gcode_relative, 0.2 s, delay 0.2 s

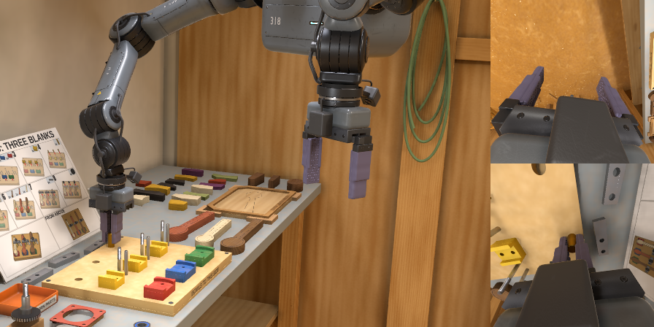R 361 -323 908, 0 0 -100, 57 -82 0, 15. L 317 378 1194, 0 0 -100, 0 -100 0, 94. Base. Camera 1069 1159 1456, -58 -78 -22, -81 59 4

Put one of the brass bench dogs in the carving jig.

T1 G91 G1 X-0.4 Y0.1 Z-0.3 A0.0 B0.0 C0.0 S30.2
